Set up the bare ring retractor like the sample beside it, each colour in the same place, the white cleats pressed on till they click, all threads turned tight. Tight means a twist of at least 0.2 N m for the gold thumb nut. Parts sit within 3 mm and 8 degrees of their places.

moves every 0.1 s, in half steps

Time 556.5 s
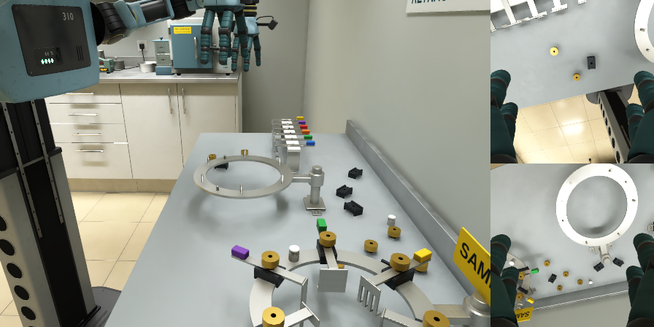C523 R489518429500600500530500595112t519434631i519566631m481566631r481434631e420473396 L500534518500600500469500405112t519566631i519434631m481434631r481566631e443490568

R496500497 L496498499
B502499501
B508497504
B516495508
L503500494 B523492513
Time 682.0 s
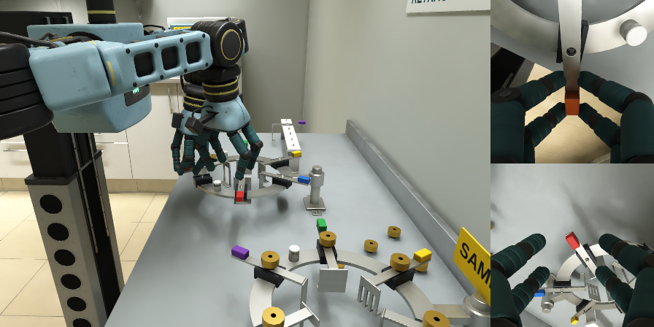C523 R491565399508599513416500554049t519468631i519533631m481532631r481468631e432519340 L465581429479597490548501412007t519511629i519488630m481489631r481512630e488515509

hold
hold
hold
L496498501500502500500
L494500503498508500500
L489502505498512500500
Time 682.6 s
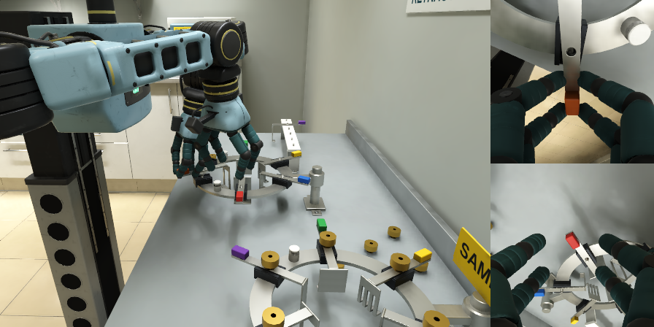C523 R491565399508599513416500554049t519468631i519533631m481532631r481468631e432519340 L464582429478597490545500411007t519511629i519488630m481489631r481512630e488516509

L487502506498514500500
L487502506498516500500
L487502506498516502500
L489504505498514502500
L494506503500508500500
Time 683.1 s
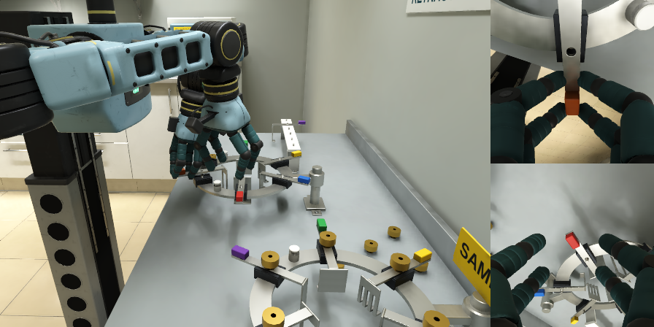C523 R491565399508599513416500554049t519468631i519533631m481532631r481468631e432519340 L462583429477597490535499406007t519511629i519488630m481489631r481512630e488517509

L495508503
L498510502
L498510502
L498512502t500470481
L498512502
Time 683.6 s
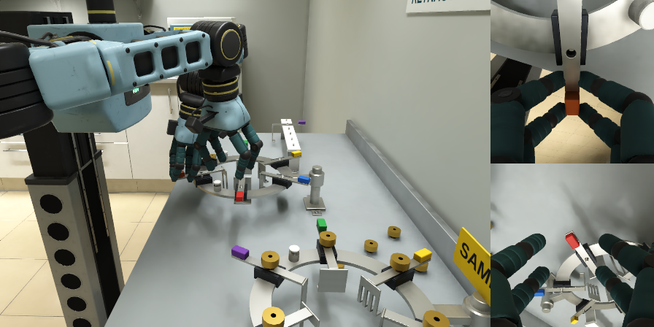C523 R491565399508599513416500554049t519468631i519533631m481532631r481468631e432519340 L462585429477597491534499406006t519511629i519488630m481489631r481512630e488518508

L500514502
L500508502i500535468m500545459
hold
hold
L498500502
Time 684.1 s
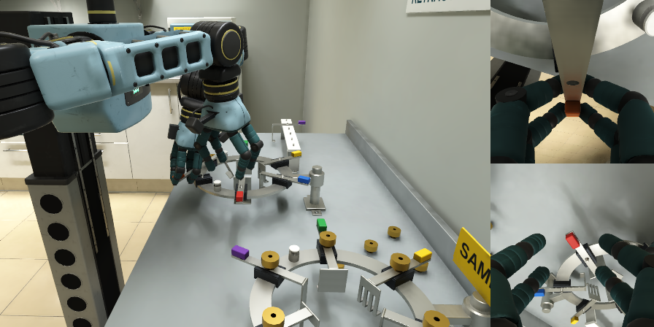C523 R491565399508599513416500554049t519468631i519533631m481532631r481468631e432519340 L462587429477597491534499406000t519505627i519496627m481489631r481512630e488519508

L498500502
hold
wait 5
Lt500478485i500532472m500544463r500457465
Lt500483489i500526479m500539471r500463473
Lt500489493i500519486m500532479r500469481
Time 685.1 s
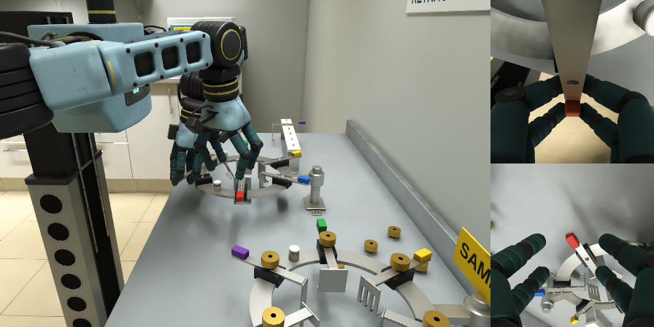C523 R491565399508599513416500554049t519468631i519533631m481532631r481468631e432519340 L462587429477597491534499406000t519505627i519496627m481489631r481512630e488519508

Lt499495497i500510493m500524487r500477488
Lt500501500i500501498m500516493r500486494
Lt500508503i500492503m500506498r500495499
Lt500499499i500504497m500518491r500483492
L498498500500494500500t500484490i500523484m500535476r500465477
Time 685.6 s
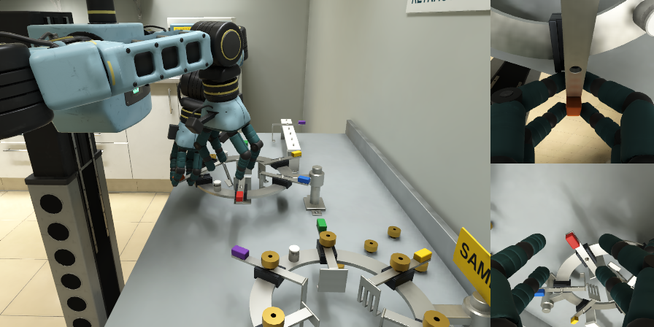C523 R491565399508599513416500554049t519468631i519533631m481532631r481468631e432519340 L462587429477597491534499406003t519511629i519492628m481489631r481514631e488519508

L500498498500486500500t500471479i500538466m500546459r500454460
L501498496500480500500t500475483i500534470r500454460
L501498494500478500500t500478485i500531474m500544462r500456463
L501498496498484500500t500489494i500516490m500525486r500475487
Lt500501500i500499500m500499500r500501500
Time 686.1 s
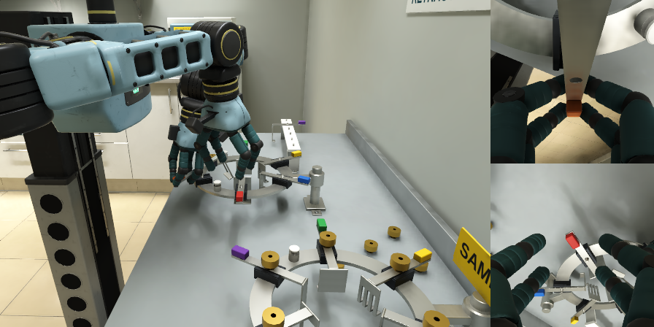C523 R491565399508599513416500554049t519468631i519533631m481532631r481468631e432519340 L462587428478597488545500411000t519506626i519497625m481490631r481513631e488518508

L500498502500496500500t500503500i500497500m500497500r500502500
Lt500503500i500496500m500496500r500503500
Lt500500499i500499500
Lt500499500
Lt500501501i500498501m500496500r500502500
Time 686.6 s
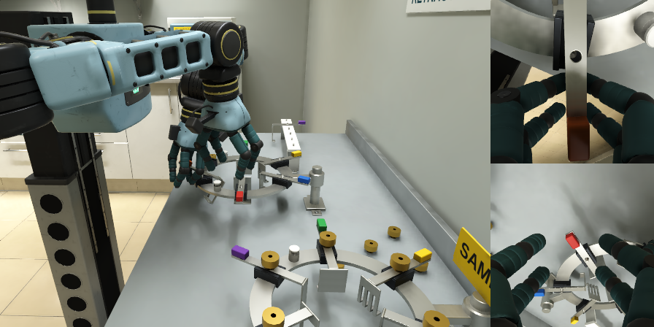C523 R491565399508599513416500554049t519468631i519533631m481532631r481468631e432519340 L462587428478597488547500412000t519509626i519493626m481485631r481516631e488518508

L498500502t500506503i500493503r500502500
Lt499508504i500491504r500502500
L498496502t499507503i500491504m500498500
L501482504t500505502
L507462509t500503501i500495502m500498500r500501500
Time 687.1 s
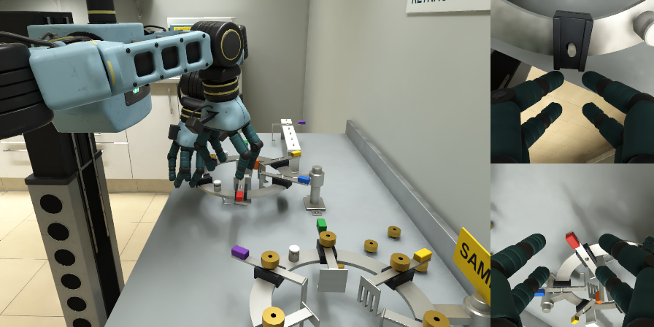C523 R491565399508599513416500554049t519468631i519533631m481532631r481468631e432519340 L462586428478597488547500412017t518517630i519484630m481482631r481519631e488518508

L524450534500492498500t500503501r500501500
L545448567500480500500r500501500
L563460598500464500500r500501500
L573474617500452500500i500499500
L575486626500442500500
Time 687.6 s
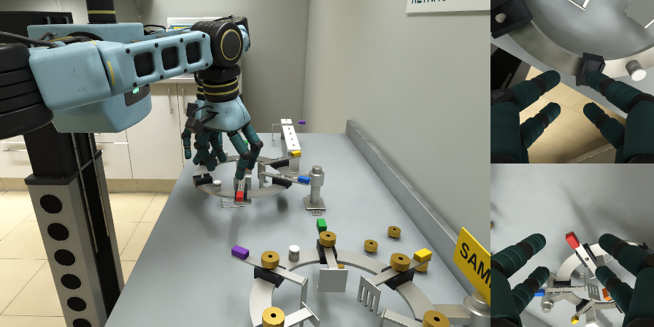C523 R491565399508599513416500554049t519468631i519533631m481532631r481468631e432519340 L473577442481597484562499421023t519520631i519481631m481480631r481520631e490512527

L575494628500436500500
L573500627502432502500
L573502627502428502500
L573504627502424500500e443492621
L575504630502420500500
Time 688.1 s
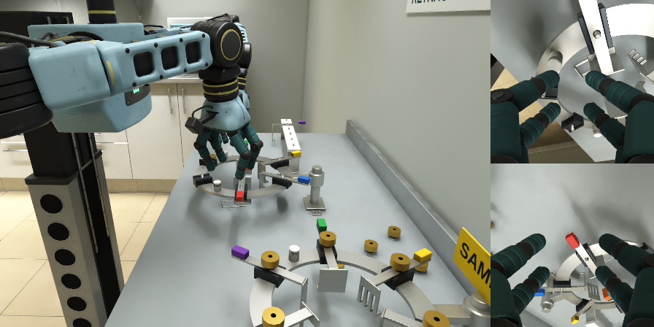C523 R491565399508599513416500554049t519468631i519533631m481532631r481468631e431519340 L489577469491597475593499463023t519520631i519480631m481480631r481520631e481511557

L575504630502418500500
L573504629502416500500
L573504627502414500500
L573504627502414500500
L575504628502414500500
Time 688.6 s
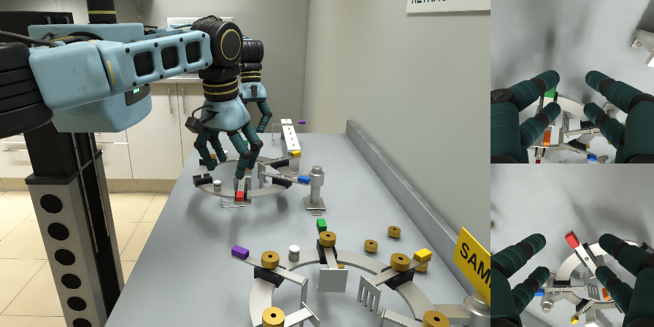C523 R491565399508599513416500554049t519468631i519533631m481532631r481468631e432519340 L506577497506597475597500524023t519520631i519480631m481480631r481520631e466513577

L575504628502414500500
L575504628502416500500e455506532
L575502628502418500500
L575502628502420500500
L575502628502422500500
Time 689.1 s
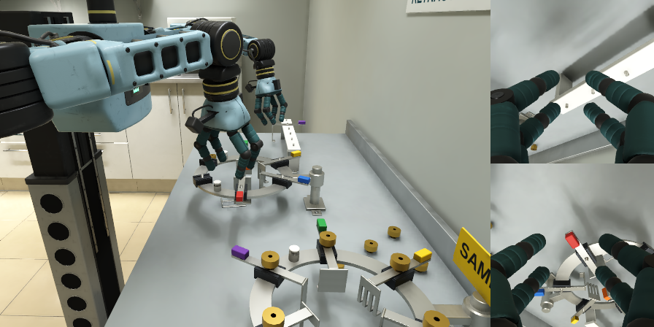C523 R491565399508599513416500554049t519468631i519533631m481532631r481468631e432519340 L523578525519597483564501576023t519520631i519480631m481480631r481520631e456515584

L575504626502426500500
L575506626502430500500
L576510624502436500500
L576514622502440500500e524500485
L566520604502452498500e529496482
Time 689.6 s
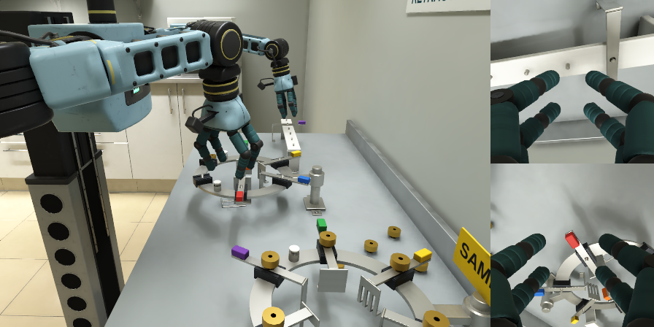C523 R491565399508599513416500554049t519468631i519533631m481532631r481468631e432519340 L540580552523597494519501598024t519520631i519480631m481480631r481520631e457516584

L550526576502466498500e529500482
L532524545502480498500
L513516522
hold
hold
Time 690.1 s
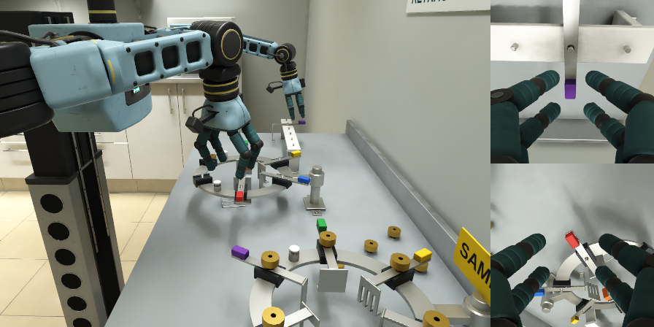C523 R491565399508599513416500554049t519468631i519533631m481532631r481468631e432519340 L547584562524597498503501600024t519520631i519480631m481480631r481520631e460516582

hold
L505508497502502498500
L511516495
L513526496
L510530497
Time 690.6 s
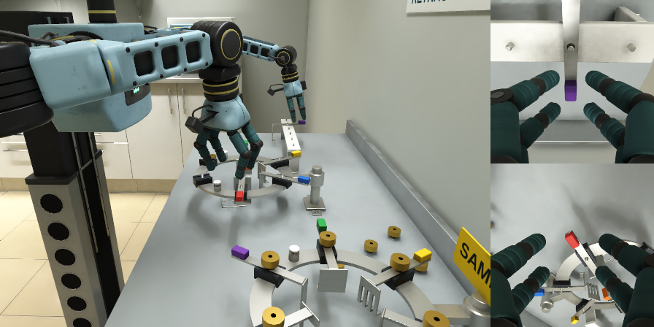C523 R491565399508599513416500554049t519468631i519533631m481532631r481468631e432519340 L548587562524597499504500600024t519520631i519480631m481480631r481520631e462517580

L508528497
L504524499t500494500i500505500m500505500r500495500
L502516498
L500510500t500494500i500505500r500495500
L500504500t500494500i500505500m500505500r500495500
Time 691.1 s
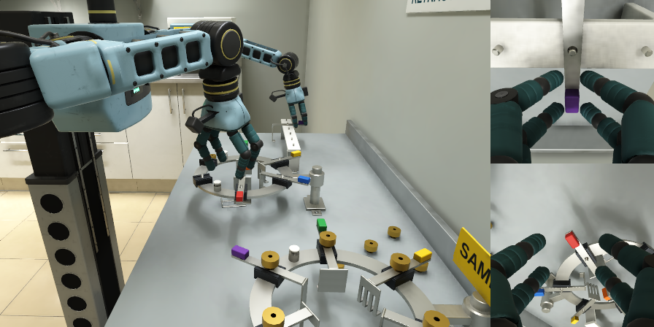C523 R491565399508599513416500554049t519468631i519533631m481532631r481468631e432519340 L550592561524597499504500600014t519514631i519484631m481484631r481516631e464519579

Lt500494500i500505500m500505500r500495500
L498500500t500499500i500501500m500505500r500495500
Lt500492497i500510496m500509496r500491496
Lt500479488i500530482m500529483r500472483
L498496500t500468479i500544466m500543466r500458466
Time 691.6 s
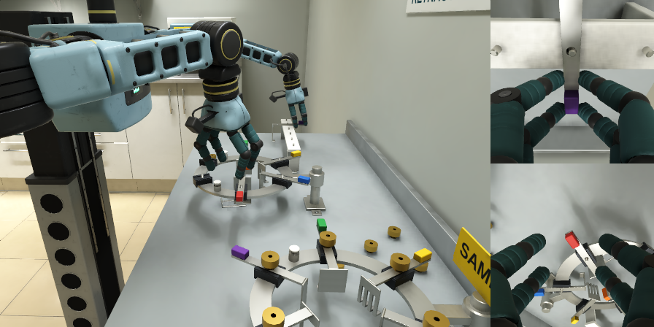C523 R491565399508599513416500554049t519468631i519533631m481532631r481468631e432519340 L550592561525597499504500600008t519511631i519487631m481487631r481512631e464519579

L498476500t500466476i500546460m500545460r500456461
L495450493i500546460
L486422472500502500500t500468477r500457462
L472410444500508500500
L458422409500530500500
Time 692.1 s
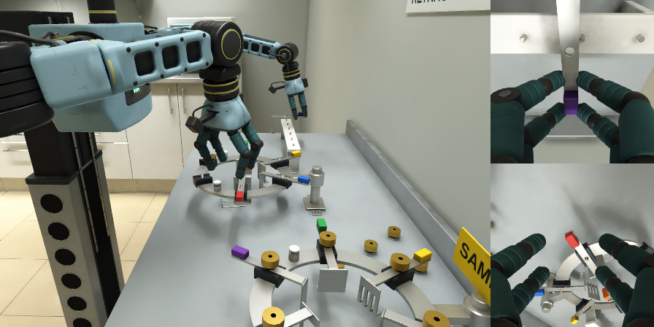C523 R491565399508599513416500554049t519468631i519533631m481532631r481468631e432519340 L548581557525597499505500600006t519510630i519487631m481488630r481511630e462516580

L447446386500556500500
L439470370502580502500e503488496
L438484364502592502500e509488491
L434490364500602502500e516488486
L430490365500610502500
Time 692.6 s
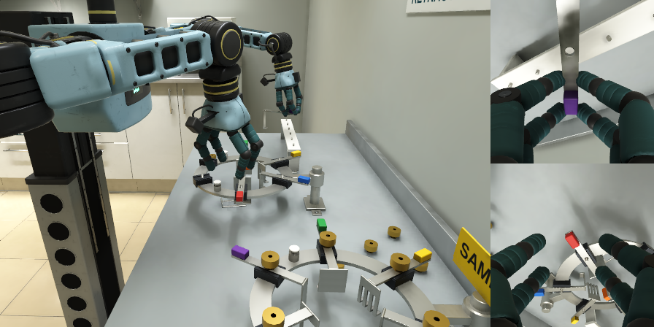C523 R491565399508599513416500554049t519468631i519533631m481532631r481468631e432519340 L536574530521597487557498582006t519510630i519487631m481488630r481511630e462513580

L425486368500618502500
L421484370500624502500
L421482372500628502500
L419480374500630502500
L414478377500632502500e557490435
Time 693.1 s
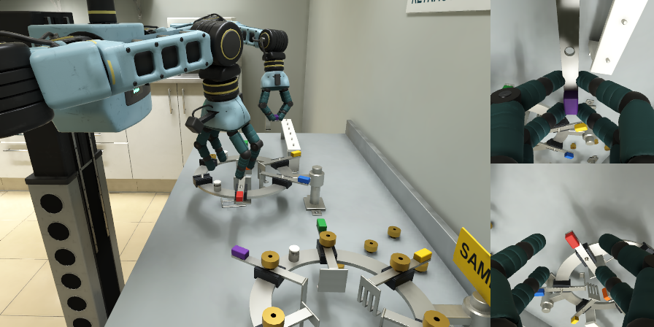C523 R491565399508599512416500554049t519468631i519533631m481532631r481468631e432519340 L520571502502597477600499504006t519510630i519487631m481488630r481511630e470511573

L412476379500632502500e559486425
L410474380499632504500e561486412
L408474378499632504500
L408474378500628502500
L406472380500626502500
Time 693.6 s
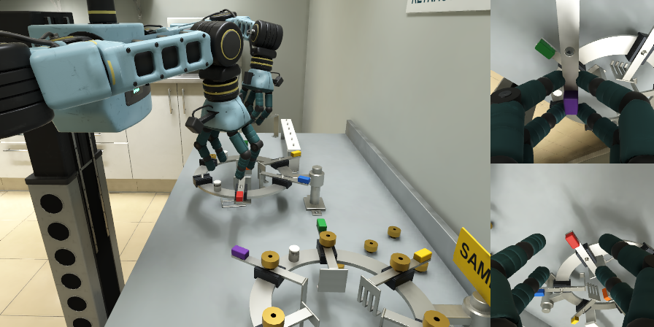C523 R491565399508599512416500554049t519468631i519533631m481532631r481468631e432519340 L501565476481597487558501419006t519510630i519487631m481488630r481511630e483509554

L401472385500620502500
L394472394500614502500
L384472421498606502500
L379476457498598502500e505488424
L391502515498584502500e501496478
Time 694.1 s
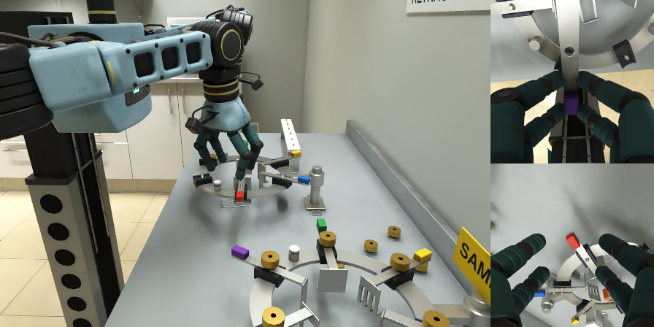C523 R491565398508599513416500554049t519468631i519533631m481532631r481468631e432519340 L478559455477597507477501403006t519510630i519487631m481488630r481511630e489506528

L415536563500570502500t500469479i500546459m500545460
L446578571500544502500
L468608556
L484608530
L492586513500500500500
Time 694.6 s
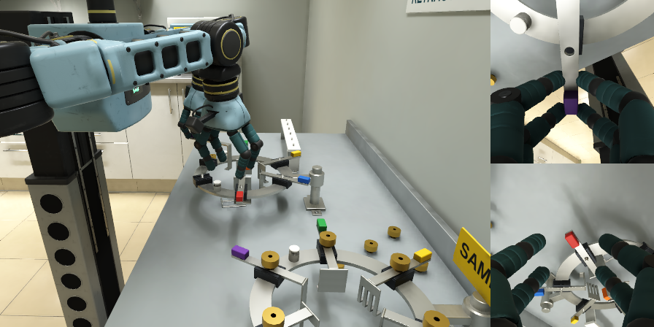C523 R491565399508599513416500554049t519468631i519533631m481532631r481468631e432519340 L466576466480597514447501415006t519510630i519487631m481488630r481511630e489513533

L495550505
hold
hold
hold
hold
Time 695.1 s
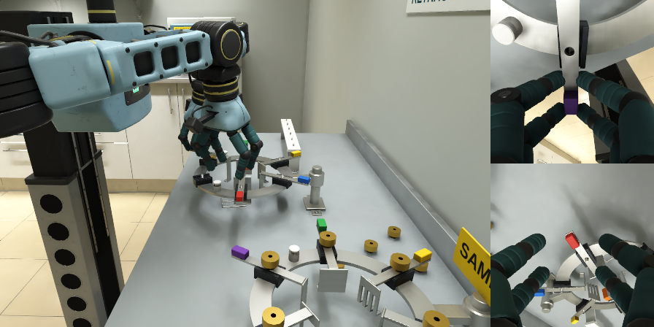C523 R491565399508599513416500554049t519468631i519533631m481532631r481468631e432519340 L465582466480597514447501415006t519510630i519487631m481488630r481511630e490516533

hold
L495500503500502500500
L491502505
L489504507502504500500
L489504507502504502500
L491506505
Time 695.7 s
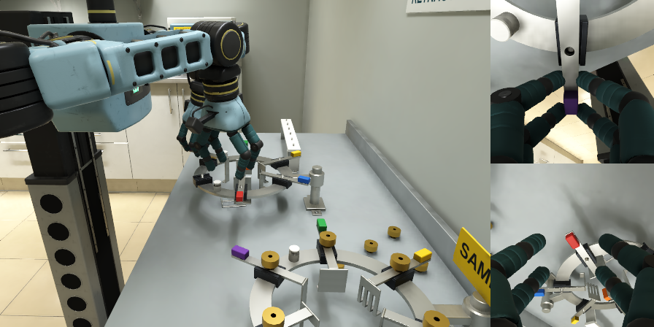C523 R491565399508599513416500554049t519468631i519533631m481532631r481468631e432519340 L464583467479597515445501416006t519510630i519487631m481488630r481511630e490517533

L495508503
L498510502
L500510502
L498510502
L498510502
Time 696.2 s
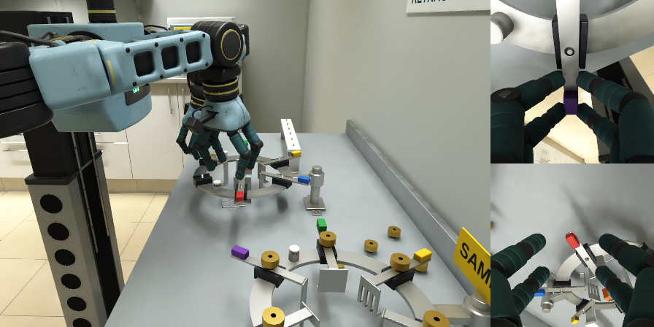C523 R491565399508599513416500554049t519468631i519533631m481532631r481468631e432519340 L464585467479597515445501417006t519510630i519487631m481488630r481511630e490518532

L498510502
L500510502
hold
L498504502
hold
hold
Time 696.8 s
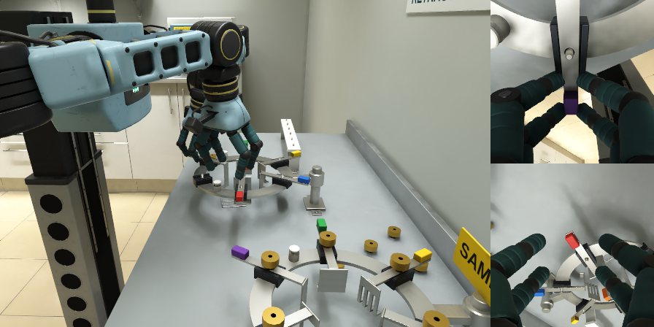C523 R491565399508599513416500554049t519468631i519533631m481532631r481468631e432519340 L464587467479597515445501417006t519510630i519487631m481488630r481511630e490519532

R518508501500504500500t499505500i500495500m500495500r500505500 L498500502t500483492i500529484m500528484r500474485
R540516500500508500500 Lt500501500i500501500m500500499r500499500
R573530500500518498500t500505500i500495500m500495500r500505500 Lt500502500i500498500m500498500r500502500
R599540500502524498500t500503499i500496499m500496499r500504499 L500498502t500504500i500496500m500496500r500504500
R615548498503532496500t500512497i500484496m500483496r500516496e577498527 L497494504t500506500i500495500m500495500r500506500
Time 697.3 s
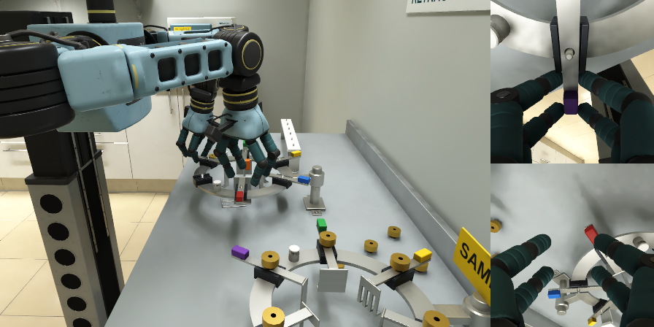C523 R502570398509599513421499561039t519473631i519528631m481527631r481473631e440519342 L464587467479597515445501417013t519513630i519484631m481485631r481514631e490519532

R624550497503538494500t500505499i500494499m500493499r500506499e580494533 L500486502t500507500i500495499m500495500r500506500
R626552497503542492500t500498501i500501501m500502501r500498501e583502540 L502470500t500504500i500498500m500497500r500504500
R628550498503544492500e582504546 L509456505500498500500t500506500i500495500m500495500r500506500
R628552498503546492500e584514552 L529458536498480500500t500507500i500494500m500493500r500507500
R628552498501546492500m500503500e583516560 L548474575498460500500m500494500
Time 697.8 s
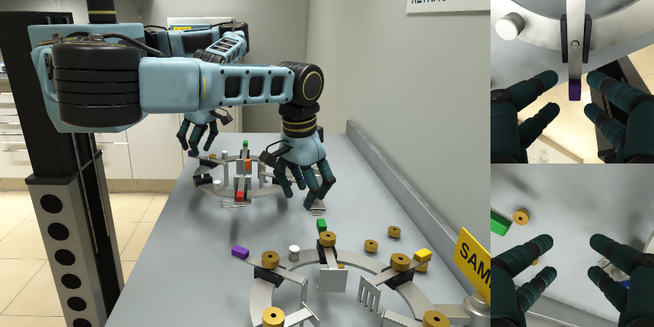C523 R530582398515598512443499582034t519474631i519525631m481525631r481475631e458519351 L466580468479597514447501415028t519522631i519478631m481478631r481522631e489516535

R627552500501544492500 L560496607498434500500r500504500
R625554501501542492500i500501500 L562516624500414500500e441502651
R621556499501538492500 L559528627500398500500
R611558497499534492500 L557534627500388498500
R587556498499526494500 L555538627502384498500
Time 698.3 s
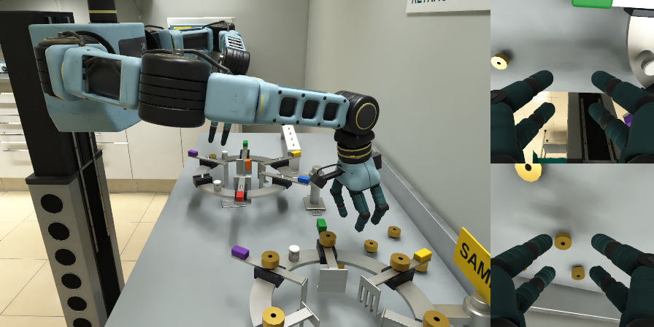C523 R558594397521598508470499595036t519474631i519526631m481526631r481474631e475525368 L480583493475597497509499400035t519526631i519474631m481474631r481526631e475517568

R561546500499516494500 L553540627502382500500
R532530500 L553542625502382500500
L553544625502386498500
L552548620502396498500
L549550612502410498500
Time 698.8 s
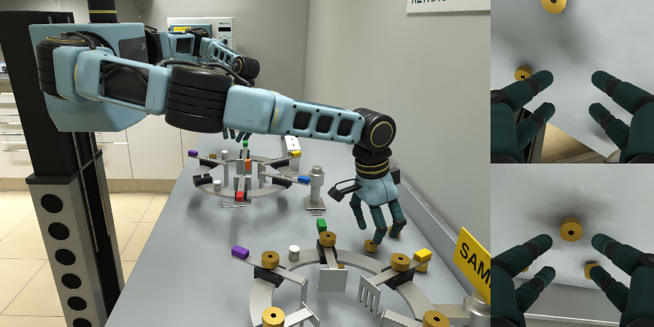C523 R566601397523597506476500597036t519474631i519526631m481526631r481474631e480530377 L492592519486597479582499442035t519526631i519474631m481474631r481526631e450522588

L536550586502434500500
L526546558502458500500
L512532528502478500500
L505516511
hold
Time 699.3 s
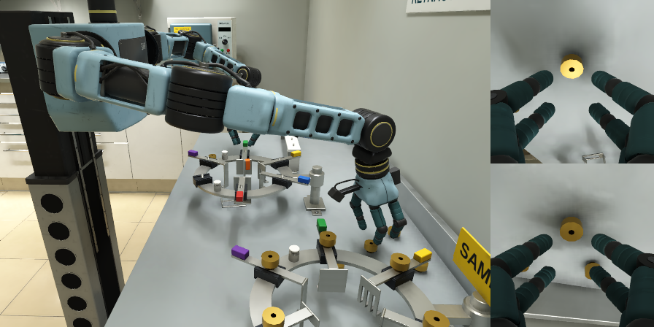C523 R566601397523597506476500597036t519474631i519526631m481526631r481474631e480530377 L497601532493597476596500472035t519526631i519474631m481474631r481526631e444524590

hold
hold
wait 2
L499498496
hold
hold
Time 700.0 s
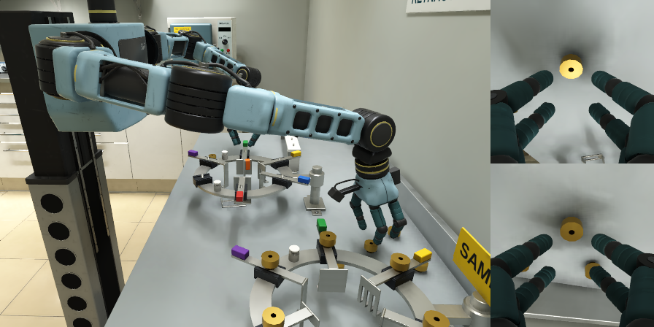C523 R566601397524597506476500597036t519474631i519526631m481526631r481474631e480530377 L498601531493597476596500472035t519526631i519474631m481474631r481526631e444524590

hold
hold
R500508500500502500500 L496508497500506500500
R502518500 L493518495500512498500
R506526501 L493526493500512498500
R506530501 L493530491
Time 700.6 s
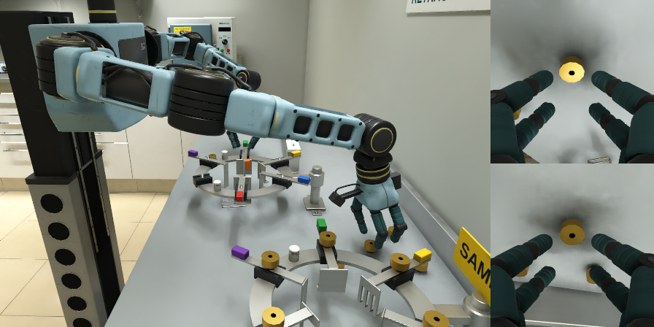C523 R567604397523597505477500597036t519474631i519526631m481526631r481474631e481531379 L497604531492597477594499466035t519526631i519474631m481474631r481526631e445525590

R504528501 L495528491
R502524500t500507500i500494500m500494500r500506500 L495524493t500495500i500506500m500506500r500495500
R500516500t500512500i500488500m500488500r500512500 L495518495t500489500i500512500m500512500r500489500
R500510500t500503499i500497499m500497499r500503499 Lt500492500i500508500m500509500r500492500
Rt500510496i500485495m500485495r500515495 L498504498t500495499i500509498m500509498r500491498
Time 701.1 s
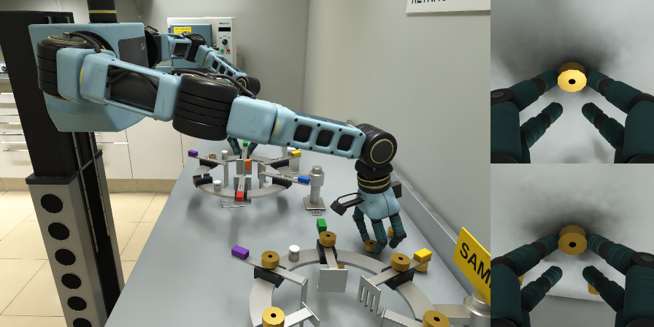C523 R568608398523597505477500597023t519481631i519520631m481519631r481481631e482534383 L496608530492597477594499466023t519519631i519480632m481483631r481518631e447526589

R498502500t500517492i500474488m500476488r500524488 Lt500489495i500521491m500518492r500482492
Rt500523489i500467482m500469483r500531483 Lt500481491i500532483m500527485r500472485
Rt500521491i500468483m500478488r500522488 Lt500480491i500532483m500524486r500476486
Rt500521491i500467483 Lt500477490i500533482m500519488r500481489
Lm500519489
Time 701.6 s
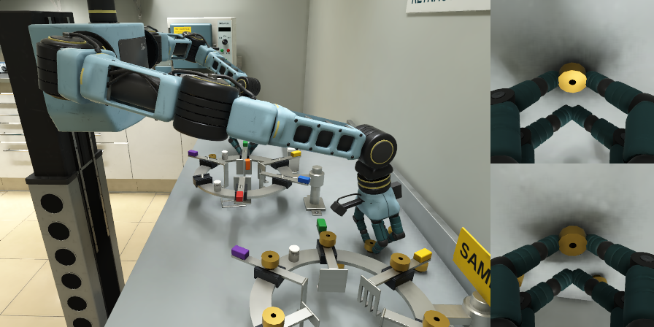C523 R568609398523597505477500597018t519483629i519518630m481505625r481495626e482535384 L496609529492597477594499466019t519518630i519482630m481495626r481505626e447526589

hold
Lt500478491
hold
hold
R486478500500498500500 L499476496e506488499
R471458502500490500500 L502448488500494500500
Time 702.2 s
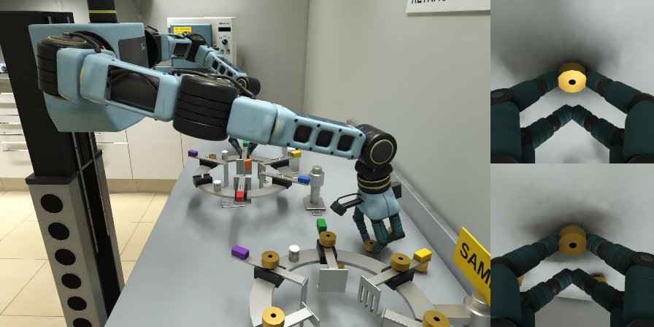C523 R568608398523597505477500597018t519483629i519518630m481505626r481495626e482534383 L496608529492597477594499466019t519517630i519482630m481495626r481505626e447526589

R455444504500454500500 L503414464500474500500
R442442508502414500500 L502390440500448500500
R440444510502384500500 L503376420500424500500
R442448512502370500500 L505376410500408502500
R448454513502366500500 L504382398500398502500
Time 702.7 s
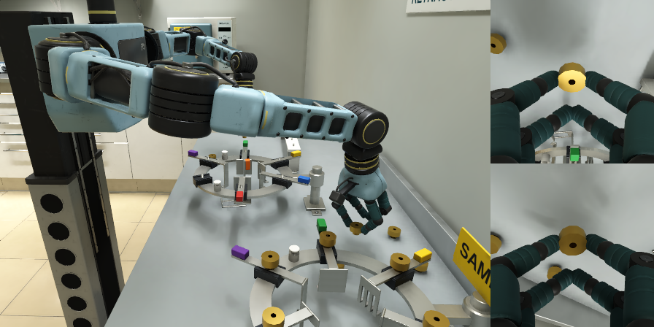C523 R557596400517597518426501567018t519483629i519518630m481505626r481495626e475529369 L498585517502597476600499506018t519517630i519482630m481495626r481505626e448521588

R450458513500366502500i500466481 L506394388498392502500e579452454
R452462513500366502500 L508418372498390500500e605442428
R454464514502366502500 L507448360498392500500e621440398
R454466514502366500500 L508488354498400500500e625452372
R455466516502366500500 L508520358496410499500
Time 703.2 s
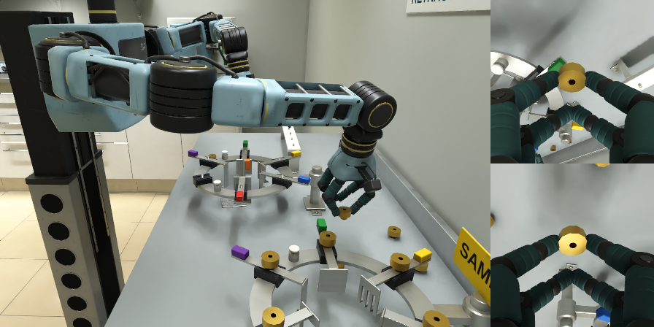C523 R547588403494597523404500473018t519483629i519518630m481505626r481495626e476527370 L501570490518597486565499576018t519517630i519482630m481495626r481505626e471509571

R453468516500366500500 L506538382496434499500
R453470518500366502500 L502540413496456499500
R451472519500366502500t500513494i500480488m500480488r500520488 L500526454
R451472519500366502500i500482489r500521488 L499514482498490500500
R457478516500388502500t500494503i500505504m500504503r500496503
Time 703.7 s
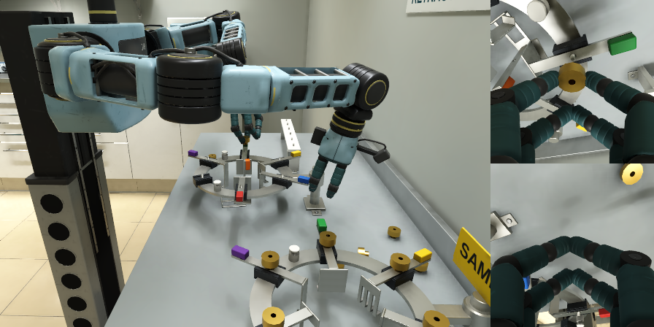C523 R536582405477597507472500404000t519493626i519504625m481505626r481495626e478524372 L502576472522597491537500593018t519517630i519482630m481495626r481505626e484509552

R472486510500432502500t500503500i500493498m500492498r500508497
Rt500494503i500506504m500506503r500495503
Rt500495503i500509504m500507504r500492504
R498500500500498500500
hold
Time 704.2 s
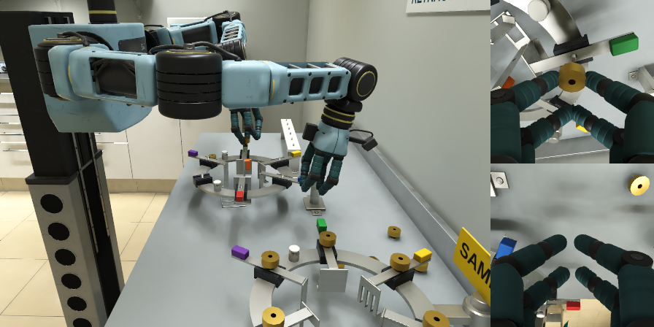C523 R533581406476597500502500400008t519487630i519511630m481512630r481488630e478523373 L502576472523597491537500593018t519517630i519482630m481495626r481505626e484509552

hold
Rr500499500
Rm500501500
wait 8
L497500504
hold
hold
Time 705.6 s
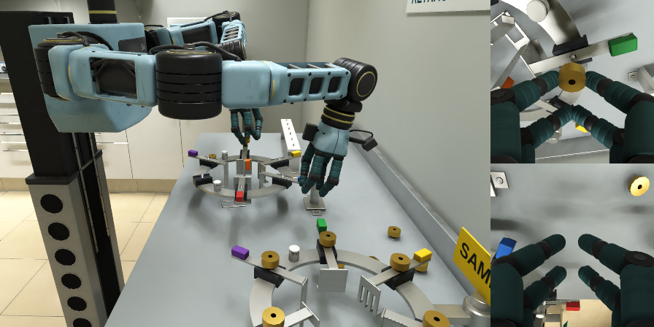C523 R533581406476597499502500400011t518486631i519513631m481514631r481486631e478523372 L502577472523597491537500593018t519517630i519482630m481495626r481505626e484509552

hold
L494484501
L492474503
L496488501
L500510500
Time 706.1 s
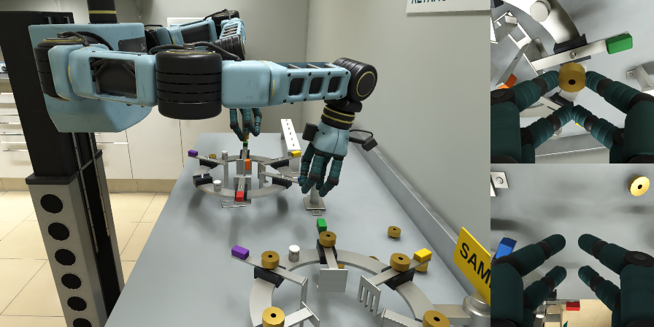C523 R533581406476597499502500400011t518486631i519513631m481514631r481486631e478523372 L502574473523597491537500593018t519517630i519482630m481495626r481505626e483508553

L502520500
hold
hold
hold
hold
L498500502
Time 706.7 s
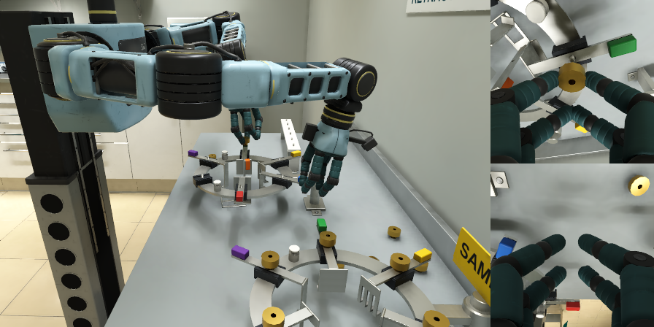C523 R533581406476597499502500400011t518486631i519513631m481514631r481486631e478523372 L502577472523597491537500593018t519517630i519482630m481495626r481505626e483509552

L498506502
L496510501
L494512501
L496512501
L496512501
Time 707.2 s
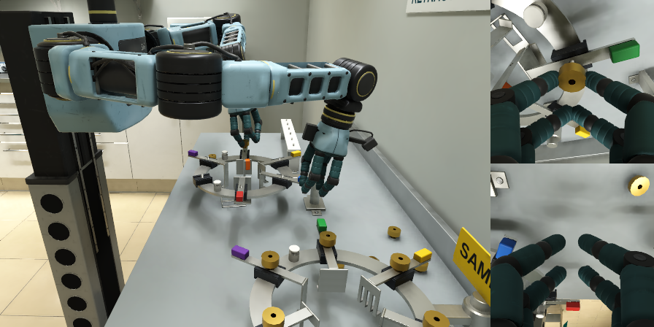C523 R533581406476597499502500400011t518486631i519513631m481514631r481486631e478523373 L502579473523597491537500593018t519517630i519482630m481495626r481505626e484510552

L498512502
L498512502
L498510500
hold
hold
